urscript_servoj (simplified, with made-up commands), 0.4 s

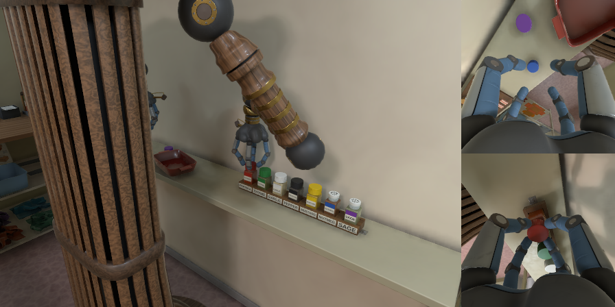R joints 50 38 -98 114 39 -104 124, 509 -77 981, 0 0 -100, 45 -89 0, 45, tips 0 -32 178, 32 0 179, -1 32 178, -32 -1 179. L joints -75 -55 81 115 55 -97 100, 442 560 1035, 0 0 -100, 0 -100 0, 75, tips 0 47 179, 47 0 179, 0 -47 179, -47 0 179. Torso joints 575. Base. Camera -485 -783 1531, 71 59 -39, 64 -77 1
right: servoj([0.8804, 0.6617, -1.7141, 1.9921, 0.6738, -1.8140, 2.1681])
right: rq_move(197)
right: set_thumb([0.000, -0.032, 0.178])
right: set_index([0.032, 0.000, 0.179])
right: set_middle([-0.001, 0.032, 0.178])
right: set_ring([-0.032, -0.001, 0.179])
left: servoj([-1.3061, -0.9567, 1.4144, 2.0123, 0.9514, -1.6946, 1.7535])
left: rq_move(157)
left: set_thumb([0.000, 0.047, 0.179])
left: set_index([0.047, 0.000, 0.179])
left: set_middle([0.000, -0.047, 0.179])
left: set_ring([-0.047, 0.000, 0.179])
set_torso([0.575])
set_base([0.000, 0.000, 0.0000])

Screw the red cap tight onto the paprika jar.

right: servoj([0.8176, 0.8767, -1.8194, 2.0038, 0.8372, -1.6664, 1.5366])
right: rq_move(189)
right: set_thumb([0.000, -0.036, 0.177])
right: set_index([0.035, 0.000, 0.178])
right: set_middle([-0.001, 0.035, 0.177])
right: set_ring([-0.035, -0.001, 0.178])
left: servoj([-1.3052, -0.9568, 1.4143, 2.0122, 0.9517, -1.6942, 1.7528])
set_base([0.000, 0.000, -0.0001])
